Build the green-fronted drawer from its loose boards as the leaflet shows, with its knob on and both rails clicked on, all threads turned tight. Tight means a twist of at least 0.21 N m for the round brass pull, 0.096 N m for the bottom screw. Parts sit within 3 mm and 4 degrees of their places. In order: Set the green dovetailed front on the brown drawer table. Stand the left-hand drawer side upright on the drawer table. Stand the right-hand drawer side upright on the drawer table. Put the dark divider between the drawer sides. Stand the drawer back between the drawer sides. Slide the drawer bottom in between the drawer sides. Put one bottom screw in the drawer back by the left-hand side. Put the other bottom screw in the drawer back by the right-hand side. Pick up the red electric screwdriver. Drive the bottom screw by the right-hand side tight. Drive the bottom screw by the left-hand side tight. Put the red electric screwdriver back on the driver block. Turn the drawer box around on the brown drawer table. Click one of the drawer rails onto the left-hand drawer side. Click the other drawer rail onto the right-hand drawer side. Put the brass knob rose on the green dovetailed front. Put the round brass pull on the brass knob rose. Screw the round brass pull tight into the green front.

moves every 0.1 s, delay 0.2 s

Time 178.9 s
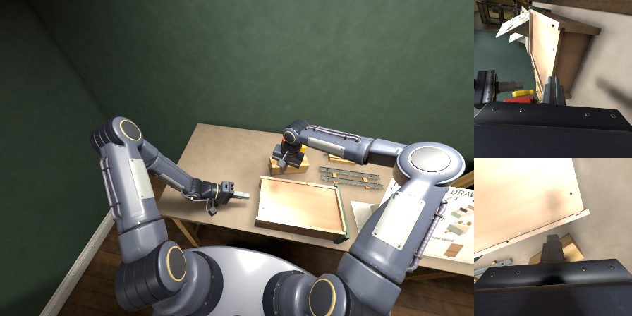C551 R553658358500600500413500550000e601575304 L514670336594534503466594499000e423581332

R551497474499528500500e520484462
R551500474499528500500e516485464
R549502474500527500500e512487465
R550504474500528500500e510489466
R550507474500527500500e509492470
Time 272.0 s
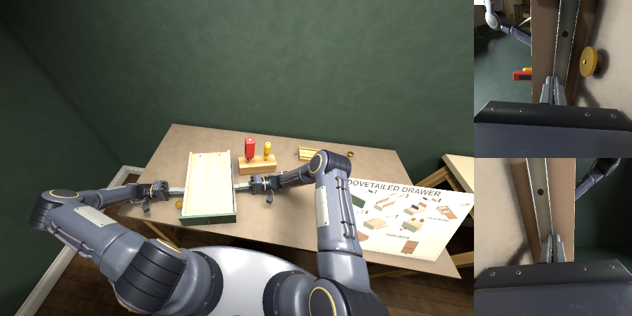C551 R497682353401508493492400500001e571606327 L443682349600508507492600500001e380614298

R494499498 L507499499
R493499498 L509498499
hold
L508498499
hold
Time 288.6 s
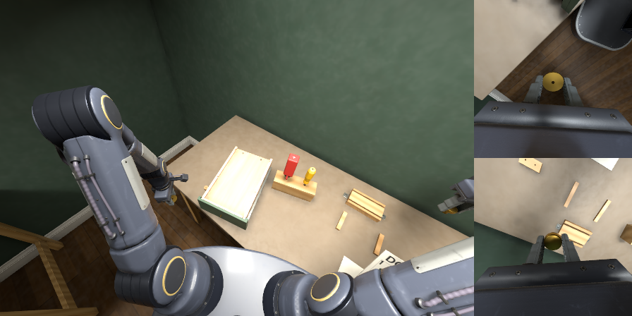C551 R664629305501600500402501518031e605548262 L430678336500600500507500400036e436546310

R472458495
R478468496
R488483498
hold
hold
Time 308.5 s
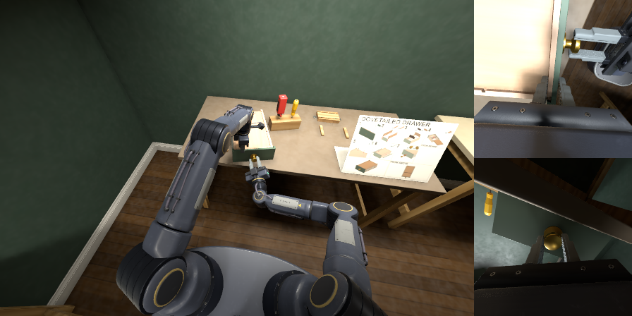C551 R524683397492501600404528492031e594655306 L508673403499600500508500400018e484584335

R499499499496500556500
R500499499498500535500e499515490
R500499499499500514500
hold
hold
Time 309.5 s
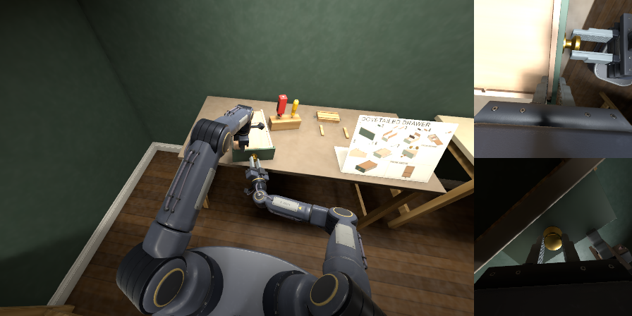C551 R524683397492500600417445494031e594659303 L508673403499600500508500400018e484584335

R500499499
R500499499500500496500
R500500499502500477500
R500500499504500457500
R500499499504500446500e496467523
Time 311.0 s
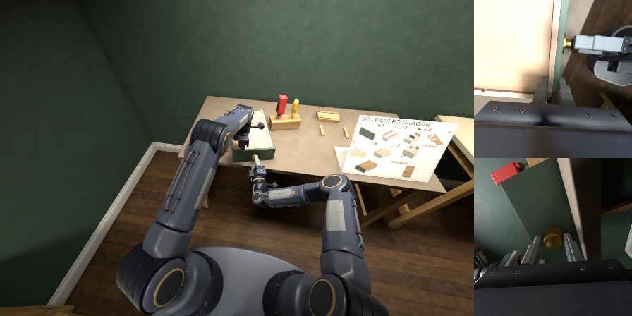C551 R524683397492500600483599498040e585631320 L508673403500600500508500400018e484584335

R499499499505500445500e500500500
R500499499505500444500e498499501
R500499499505500443500e500499500
R499499499505500444500e500499500
R499499499505500444500e500499500
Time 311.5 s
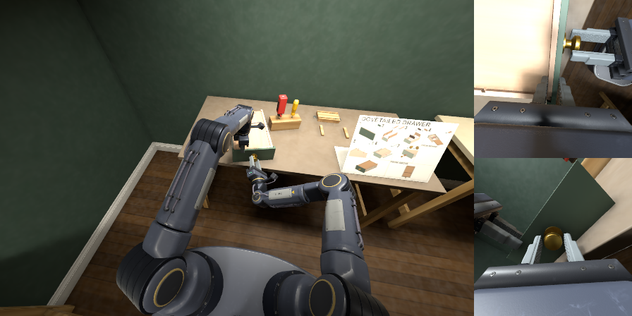C551 R524683397492500600582556506040e585630321 L508673403500600500508500400018e484584335

R500499499505500444500e498499501
R500499500504500444500e501503499
R500499500504500444500e503504498
R500500499505500444500e503503498
R500499498505499445500e500500500
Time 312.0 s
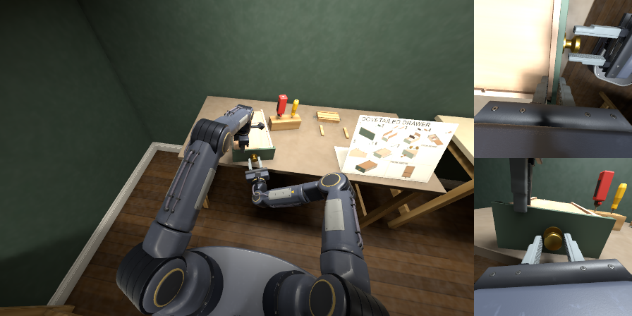C551 R524683397492500600594468507040e584630321 L508673403500600500508500400018e484584335

R500499499505500444500e498499501
R499499499505500444500e498499501
R499500499504500448500e495495503
R500499499502500466500
R500498499501500487500
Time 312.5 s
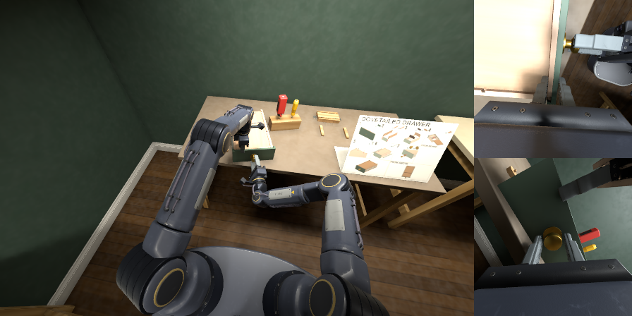C551 R524683397492500600511401501040e584630321 L508673403500600500508500400018e484584335

R500499499
hold
R499500499500500501461
hold
R500499499
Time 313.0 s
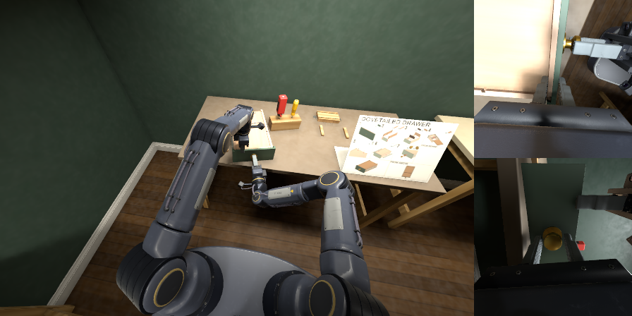C551 R524683397492500600490400499040e583628322 L508673403500600500508500400018e484584335

hold
hold
hold
R500499499500500504500
R500500499498500524500
R500500499496500547500
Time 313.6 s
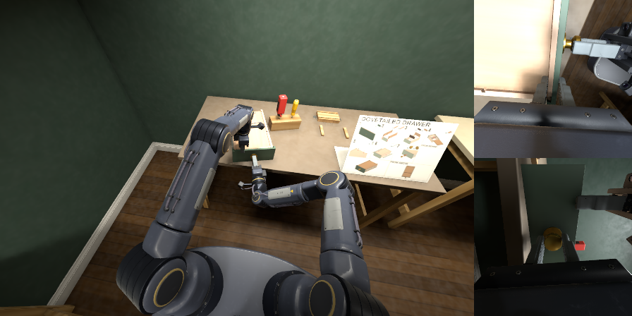C551 R524683397492500600491400499031e583628322 L508673403500600500508500400018e484584335

R500500499495500558500e522535480
R500500499495500559500
R500500499495500560500
R500500499495500560500
R500500499495500561500
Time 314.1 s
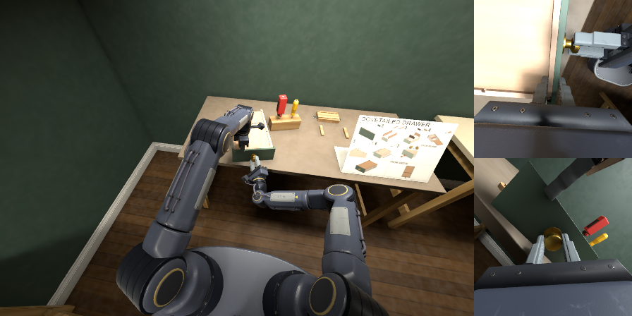C551 R524683397492500600564423505031e591642315 L508673403499600500508500400018e484584335

R500500499495500562500e504522485
R500500499495500561500e500507496
R499500499495500559500e500498501
R499500499495500561500e500497502
R499500499495500561500e500501500
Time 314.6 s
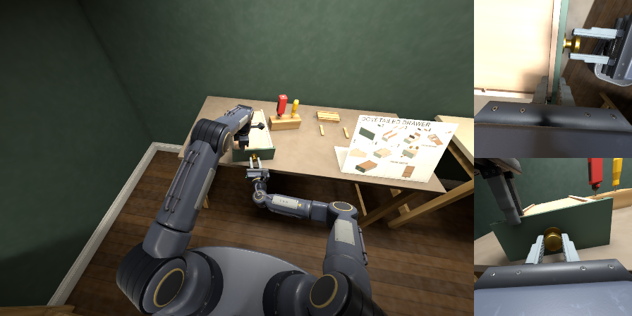C551 R524682398492500600597523508031e594654307 L508673403499600500508500400018e484584335

R499500499495500561500e500501499
R499500499495500561500e499500500
R499499499495500560500e499501500
R499499499496500560500e499501500
R499499499496500561500e499501500
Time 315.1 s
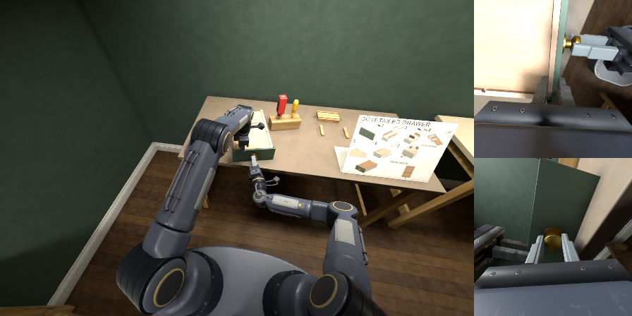C551 R525683398492500600522598501031e594654307 L508673403499600500508500400018e484584335

R499499499495500561500e499501500
R499499499495500560500e500500500
R499499499496500560500e499501500
R499498499496500561500e499501500
R499498499495500560500e499499501
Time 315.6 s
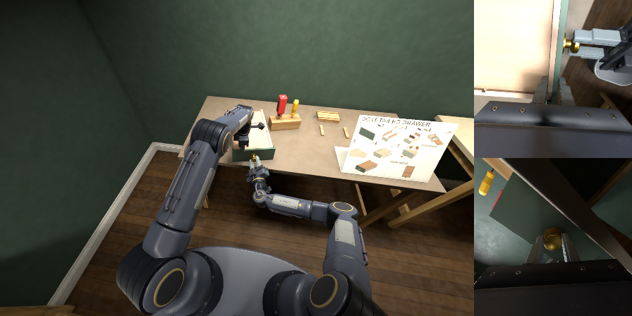C551 R524683397492501600423564493031e594654306 L508673403499600500508500400018e484584335

R500498499495500560500e499501500
R500499500496500556500e499503499
R500499500497500536500
R500499500499500513500
hold
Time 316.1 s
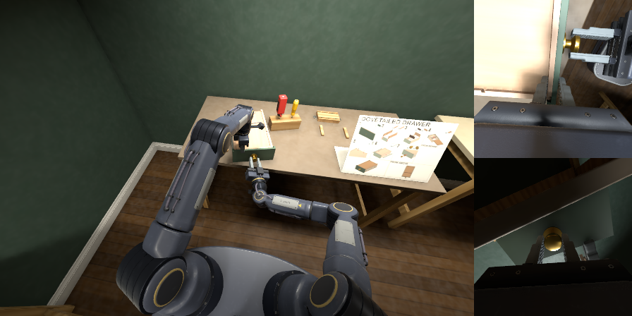C551 R524683397492500600408461492031e594655306 L508673403499600500508500400018e484584335

R500499499
R500499499500501500510
R500499499500501500508
hold
hold
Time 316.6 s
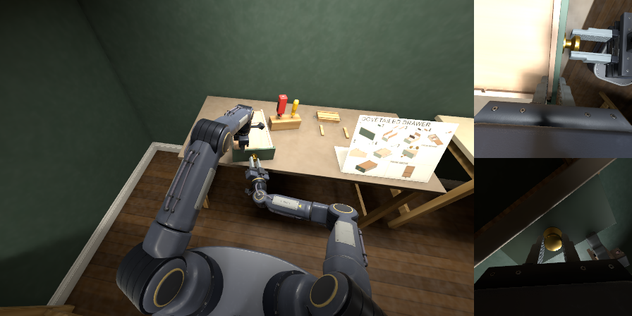C551 R524683397492501600413450493031e594656305 L508673403499600500508500400018e484584335

hold
hold
R499499499501500496500
R499499499502500477500e497484512
R500499499504500457500
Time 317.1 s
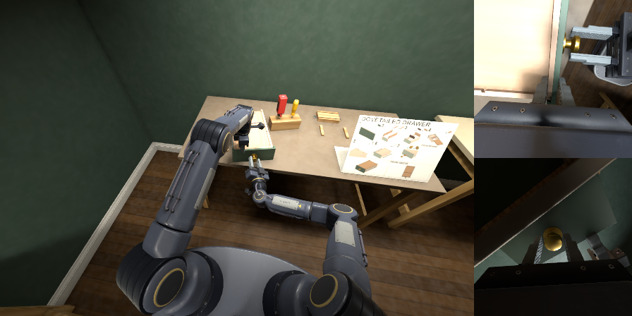C551 R524683397492500600412452493039e594655305 L508673403500600500508500400018e484584335

R500498500505499446500
R500499500504500444500e489466522
R499499499504500444500
R499499499504500445500e482467520
R500499499505500445500
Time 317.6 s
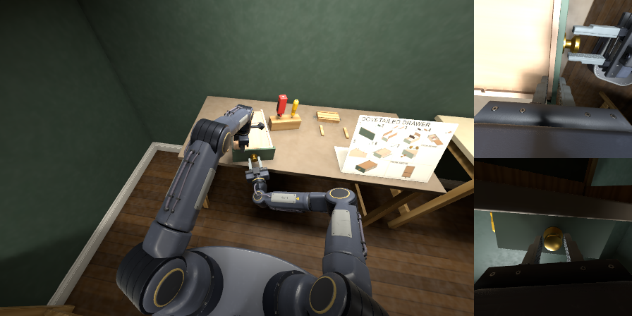C551 R524683398492500600406532492039e592643314 L508673403500600500508500400018e484584335

R500499500505500445500e487484510
R500500500505501445500e495497503
R500499499505501445500e500500500
R500499499504500444500e500500500
R500499499504500444500e500500500
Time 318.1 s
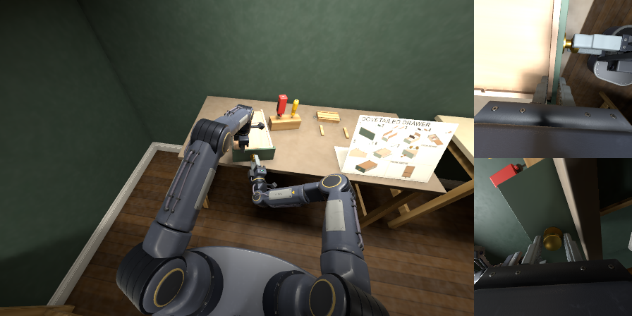C551 R524683398492500600478598498039e585631321 L508673403500600500508500400018e484584335

R500499499505500443500e498499501
R499499499505500443500e498500501
R500499499505500444500e500500500
R500499499505500444500e500499500
R500499499505500445500e500499500
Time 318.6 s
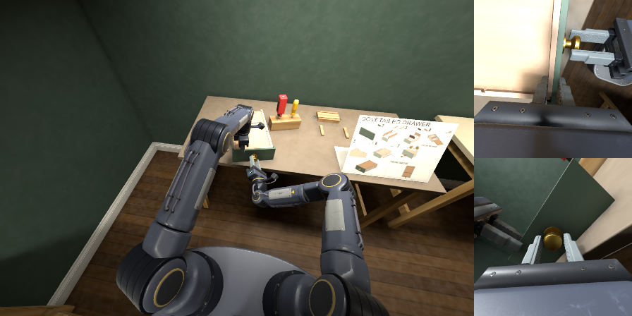C551 R524683398492501600573568505039e585630321 L508673403500600500508500400018e484584335

R499499499505500443500e499501500
R499499499505499444500e500500500
R500499499505499444500e498499501
R500499499505500444500e498499501
R499499499505500445500e501503499
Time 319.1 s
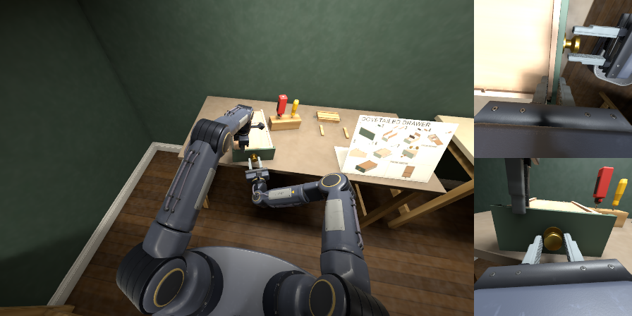C551 R524683397492500600596472508039e584630321 L508673403500600500508500400018e484584335

R499499499504500444500e503504498
R500499499504500444500e502502499
R500499499505500443500e493494504
R500499499505500448500
R500499500503500466500
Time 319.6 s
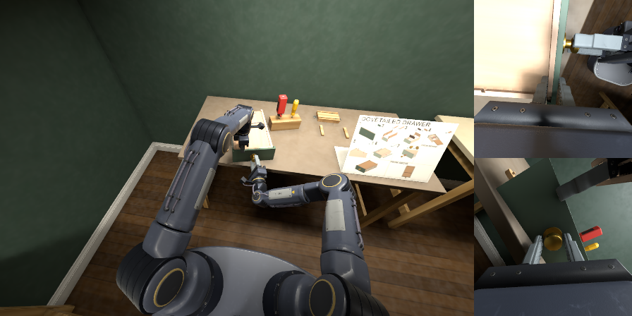C551 R524683397492501600526403503039e585630321 L508673403499600500508500400018e484584335

hold
R500499499
R500499499500500500500
R500499499500500500461
hold
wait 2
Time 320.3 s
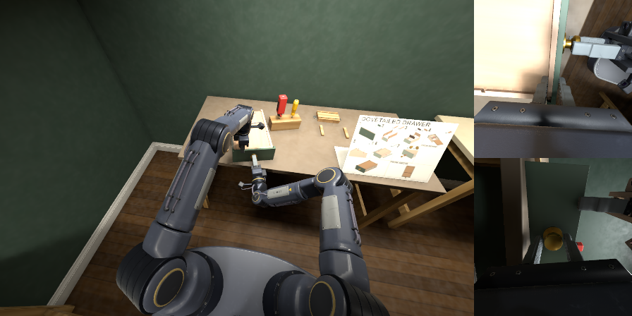C551 R524683398492500600486401499039e580625323 L508673403499600500508500400018e484584335

hold
hold
R499500499500500504500
R499500499498500524500
R499500499496500546500e521526487
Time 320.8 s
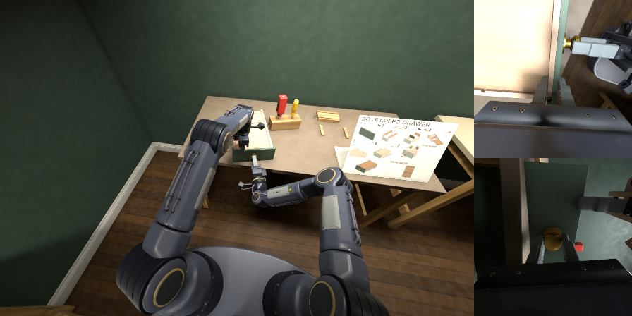C551 R524683398492500600487401499030e580625323 L508673403499600500508500400018e484584335

R499500499495500558500
R500500499495500560500
R499500499495500561500
R499500499495500562500e515538476
R499500499495499560500
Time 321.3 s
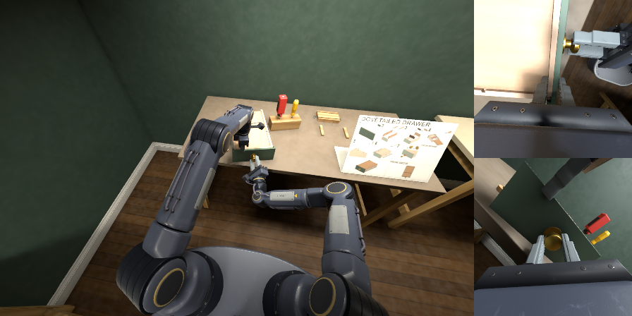C551 R524683398492500600568427505030e589638317 L508673403499600500508500400018e484584335

R500499499495499560500e507529480
R500499499495500560500e503518488
R499499499495500560500e501506496
R499499499495500559500e500500500
R499499499495500561500e500501499
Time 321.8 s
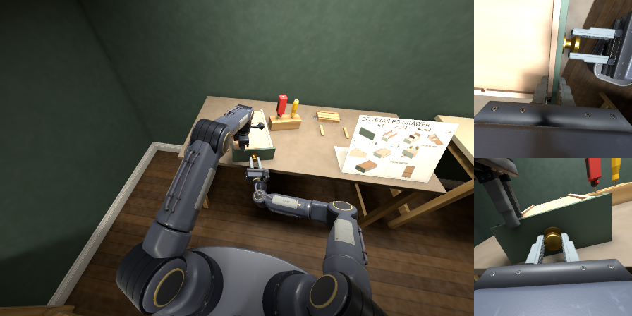C551 R524683398492500600596528507030e594654307 L508673403499600500508500400018e484584335

R499499499496500560500e499501500
R499499499496500560500e500498501
R499499499496500561500e500499501
R500499499496500561500e500501499
R500499499496500560500e500500500
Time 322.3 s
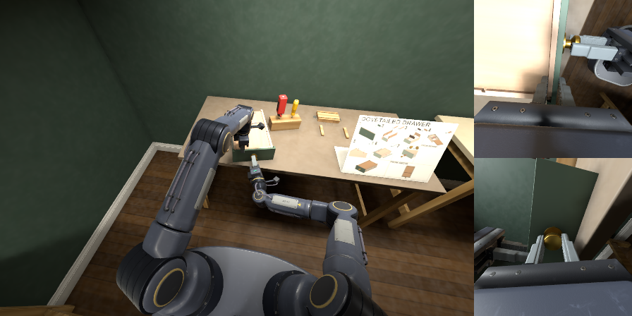C551 R524683398492501600518598501030e594654307 L508673403499600500508500400018e484584335

R500499499496500560500e499501500
R500499499495500561500e500501500
R500499499495500560500e499500501
R500499499495500560500e499501500
R500499499495500560500e499501500
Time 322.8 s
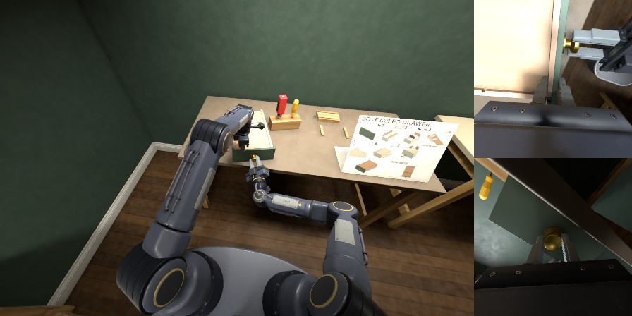C551 R524682398492501600420559493030e594654306 L508673403499600500508500400018e484583335

R499499499495500560500e499499501
R499499499496500557500e499502499
R500499499497500535500
R500499499499500514500
hold
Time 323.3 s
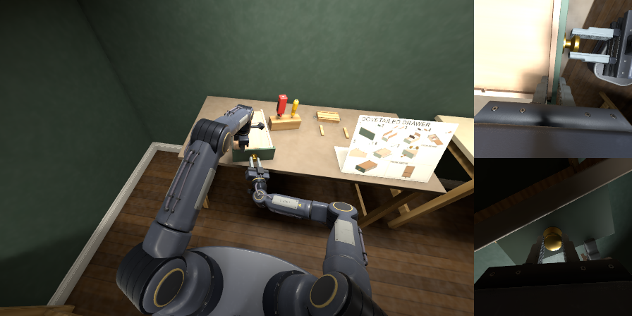C551 R524683398492500600409460493030e594654306 L508673403499600500508500400018e484584335

hold
R499500499500500500510
R499500499500500500509
hold
hold
R500499499501500496500
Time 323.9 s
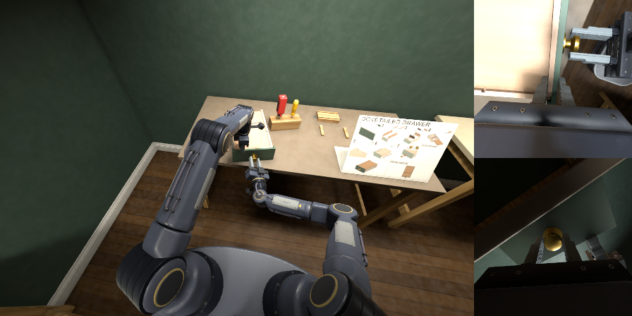C551 R524683398492500600411455493040e594656305 L508673403499600500508500400018e484584335

R500499499502500475500
R500499499504500453500e495470521
R499498499505500442500
R500498500505500441500
R500499500505500440500e484465522
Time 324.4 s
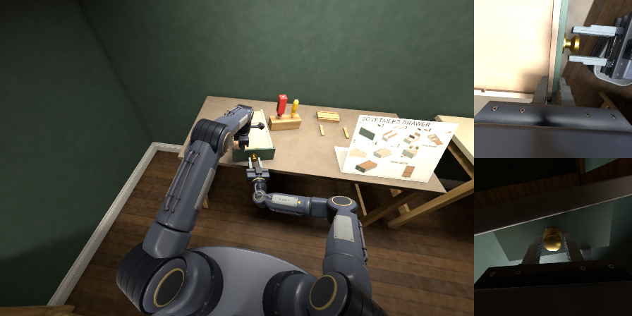C551 R524683398492500600401511492039e592646312 L508673403499600500508500400018e484584335

R500499499505500441500
R499499499505500440500e483474515
R500499499505501440500e490488507
R500499499505501441500e495496503
R500499499505500440500e498499501
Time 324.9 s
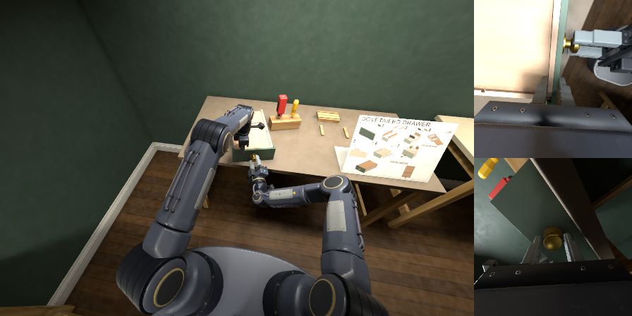C551 R524683398491500600455589496039e586632320 L508673403499600500508500400018e484584335

R499499500505500441500e500500500
R500499500505500440500e501503499
R500500499505500440500e500500500
R500499499505500439500e498499501
R499499499505500440500e499501500
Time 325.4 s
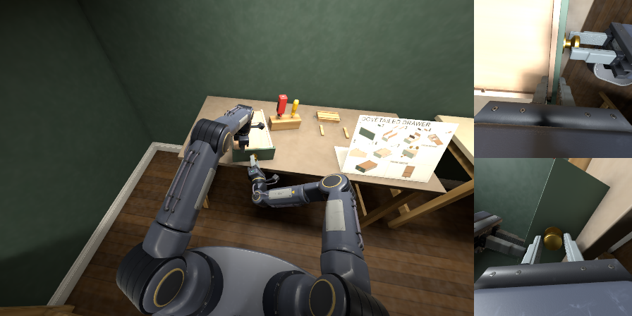C551 R524683398492500600560580504039e585631321 L508673403499600500508500400018e484584335

R499499499505500439500e501502499
R500499499505499440500e498500501
R500499499505499441500e499498501
R500499499505500440500e500500500
R499499499505500440500e499502500
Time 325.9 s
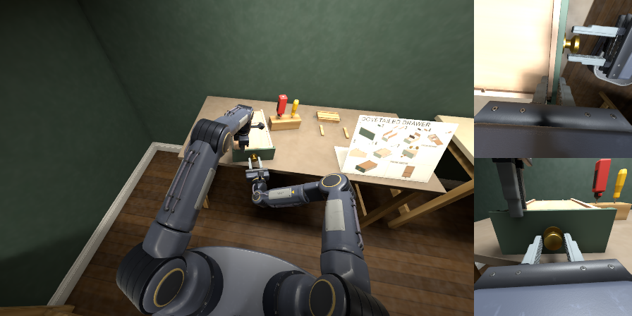C551 R524683398492501600598482508039e585631321 L508673403499600500508500400018e484584335

R499499499505499439500e500500500
R500499499505499439500e498499501
R500499499506500440500e496498502
R500499499505500444500e489491506
R500499499503500464500
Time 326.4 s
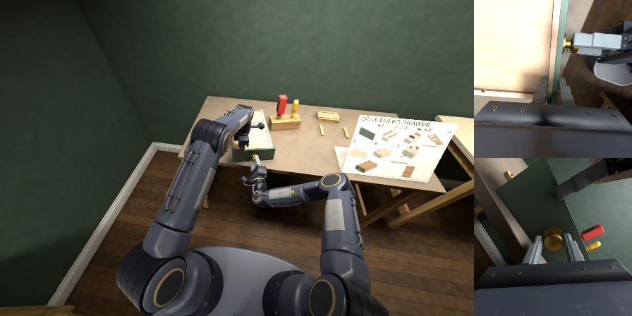C551 R524683398492500600528404503039e584630321 L508673403499600500508500400018e484584335

hold
R500499499500500498500
hold
R500499499500500500461
hold
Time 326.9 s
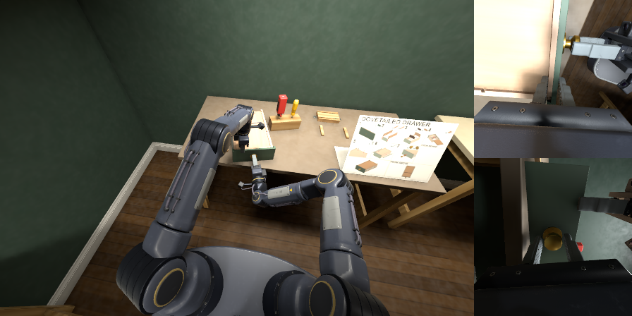C551 R524683398492500600485401499039e581627323 L508673403499600500508500400018e484584335

hold
hold
hold
hold
R499500499500500504500
R499500499498500525500
